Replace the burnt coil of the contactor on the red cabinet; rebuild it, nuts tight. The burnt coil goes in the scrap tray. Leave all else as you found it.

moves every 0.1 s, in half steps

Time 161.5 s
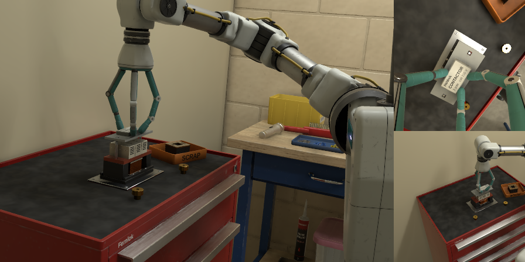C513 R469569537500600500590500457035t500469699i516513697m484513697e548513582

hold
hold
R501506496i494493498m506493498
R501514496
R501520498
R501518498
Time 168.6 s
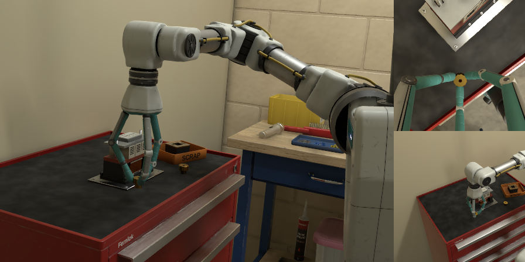C513 R478588503500600500599500488018t500486699i515508699m487508699e535515574

R479422532500458500500
R465402552500444500500
R452394571500436500500e515482504
R442394584500432500500
R440410591500432500500
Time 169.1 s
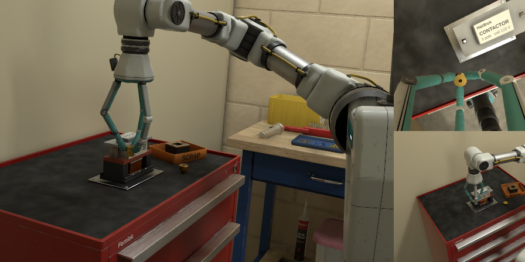C513 R471571513500600499597500523018t500486699i515508699m487508699e537512575

R441434588502436501500i482491493m515491494
R454472567502450501500
R471502542502466501500
R488514519
hold
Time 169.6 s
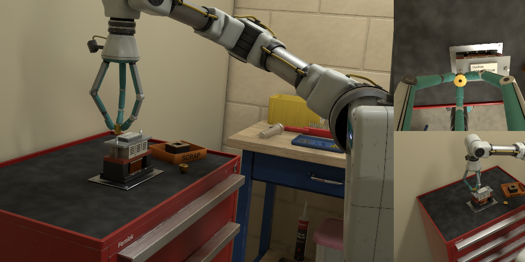C513 R462565526500600500585500552018t500486699i515509699m487508699e537513575

R500504500500496500500
R501500498500498500500
hold
hold
R503502495
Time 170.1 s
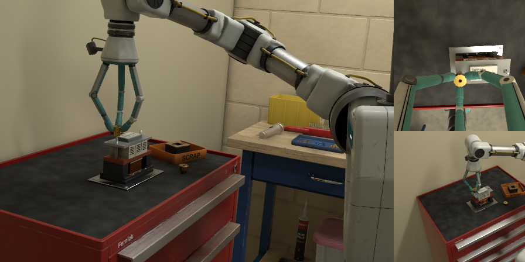C513 R462566526500600500585500553018t500486699i515509699m487508699e537514575

R503506495
R503512495
R501512498
R501510498
hold
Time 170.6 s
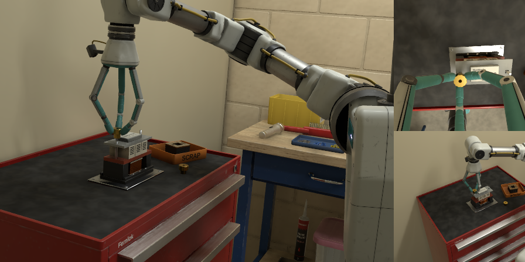C513 R462567526499600500585501553018t500486698i514509699m487508699e537515575

Rt501511497i483490493m516492494
hold
hold
R501500498
R501496498
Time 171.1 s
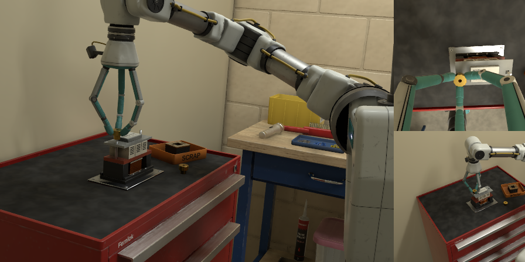C513 R462568526500600500585500553018t500485699i515508698m487508699e537515576

R501486498
R503480495
hold
R501490498
R501494498
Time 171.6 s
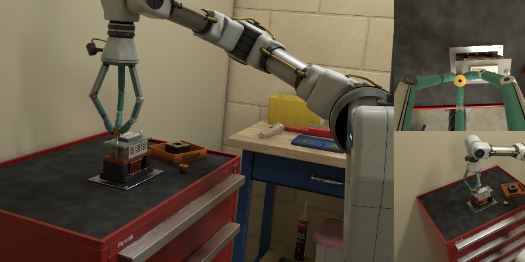C513 R462566526500600500585500553018t500485699i515508698m487508699e537515575

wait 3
R501498498
R501502498e505500503
R501504498e505500503
R501508498
R501510498
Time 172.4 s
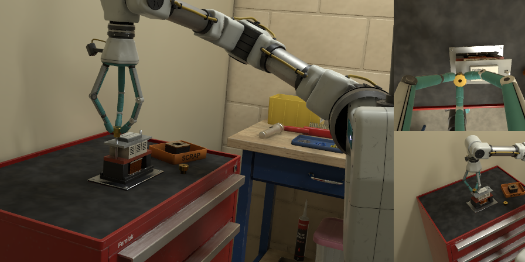C513 R462567526500600500585500553018t500485699i515508698m487508699e537514575

R501510498
hold
R503502497
hold
hold
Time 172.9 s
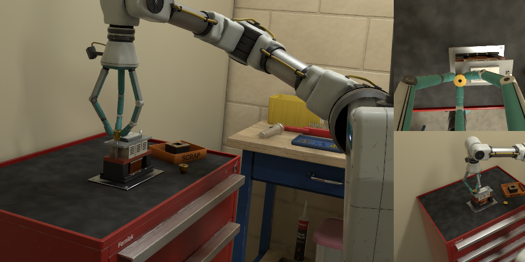C513 R462568526500600500585500553018t500485699i515508698m487508699e537515576

hold
R501500498
R501504498
R501506498
R501506498500508500500
R501504498500548500500
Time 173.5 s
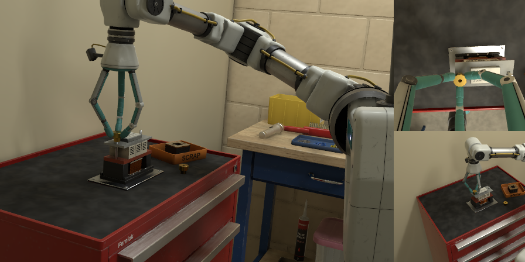C513 R462569526500600500585500553018t500485699i515508698m487508699e537515576

R501500498500596500500e504488499
R503498497500636500500
R503498497500656500500e510476498
R503500497500662500500t501512496i481492493m514492494
R503498497500666500500e507474494
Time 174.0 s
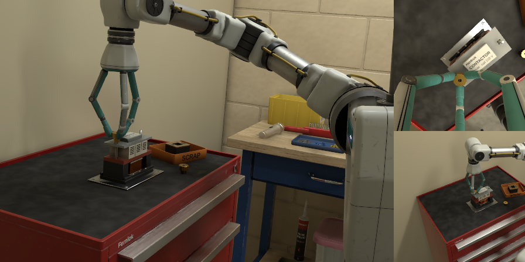C513 R462570526499600500597500477018t500485699i515507698m488508698e538512575

R503498497502666500500
R503498495500666500500e510466491
R503500495500666500500t501513496i480492493m514492495
R503498495500666500500
R505498495500666498500e508472490
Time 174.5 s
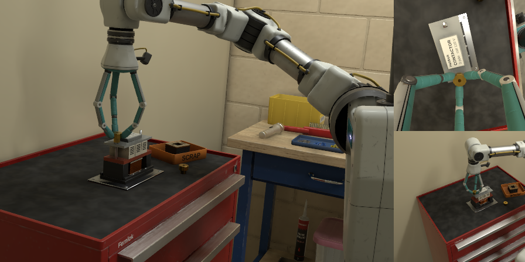C513 R462570526499600501524501403018t500485699i514507698m487507699e540506574

R503498495500666498500
R503498495500666500500e509466487
R503498495500666500500
R502498493500666500500e511466487
R502498493500666500500
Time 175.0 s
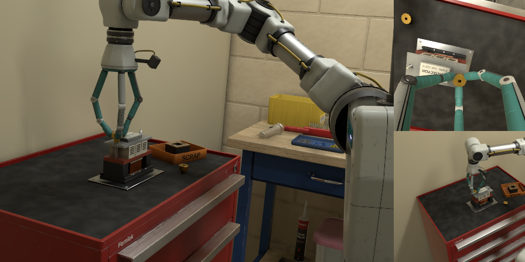C513 R462570527500600500432501427018t500485699i513508698m486507699e541500571

R502498493500666500500e513464485
R502498493500666500500
R502498493500666500500t501512496i483490493m516493494e514460480
R501498494500666500500
R501498496500666500500e515458476
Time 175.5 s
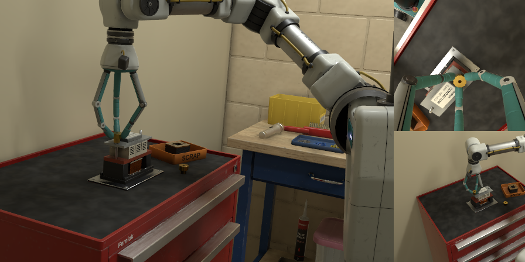C513 R462570526501600500407501537018t500486699i513509698m485508699e543492567

R501498496500668502500
R501498496500668502500
R501498496500666502500e509476486
R501498496500666500500
R501498496500658500500t501511497i484490494m517493494
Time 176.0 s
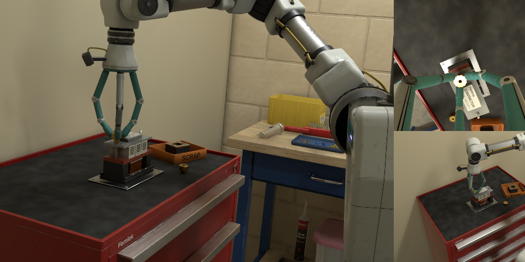C513 R462570526500600500491500600018t500486699i514509698m486509699e546485563

R501498498500618500500
R501498498500570500500
R501498498
Rt501511496i481491493m515490494
hold
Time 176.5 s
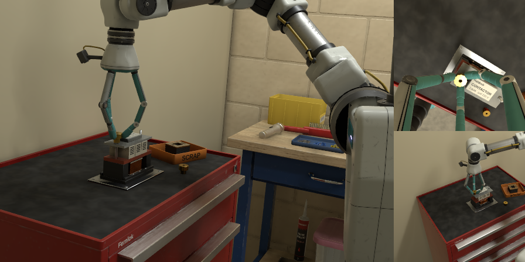C513 R462570526500600499542501591018t500486699i515508699m488510699e546482560

hold
R501496498500496500500t501508498i486493495m511493496
R501496498500486500500t500503500i495497499m504498499
R501496498500444500500t500499500i501500500m500501500e497516515
R501496498500398502500t500499500m499501500
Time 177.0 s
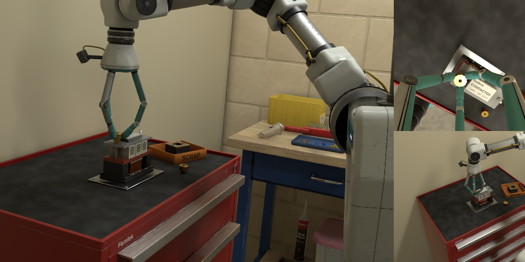C513 R462569526500600499535501594020t500485699i516509699m486509699e546483561

R501498498500362502500t500498500i502500500m499501500e492542533
R501498498500344500500t500498500i502500500m499501500
R501498498500338500500t500495500i504502500m497502500e487548532
R501498498500334500500t500495500i503502500m496502500
R501496498500334500500i501501500m497501500e488546528
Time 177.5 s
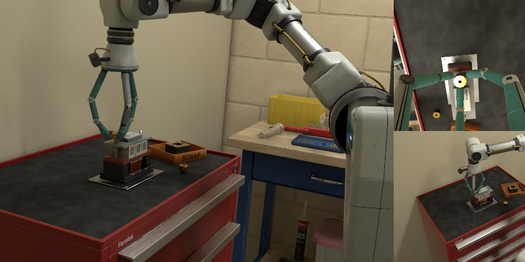C513 R462569526500600499442501581030t500480699i520511699m482512699e544491567

R503498497500334500500t500498500m498500500
R501498498500334500500t500499500e489542521
R501498498500334500500t500499500
R501498498500332500500e490536517
R501498498500332500500i500501500
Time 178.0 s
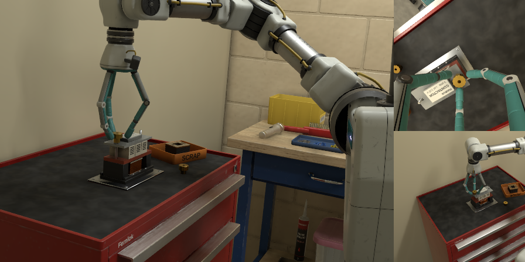C513 R462569526501600500401500485032t500477699i520511699m481512699e542499571

R501498498500334500500
R501498498500334500500e489538515
R503498497500334500500
R503498497500334502500e493532512
R503498497500334502500
